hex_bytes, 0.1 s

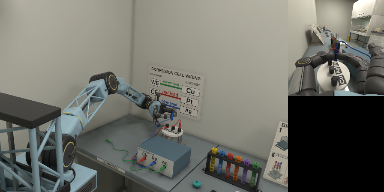R 193 611 1492, 61 1 -79, -79 1 -61, 3, tips 0 -16 158, 30 103 172, 0 11 161, -30 103 172. Base. Camera 1597, 2 31 95, 100 -5 0

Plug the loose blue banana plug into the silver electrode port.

7ED7EA8248088117FAFFF80080D7F38008008008007F37F4800800800800800800
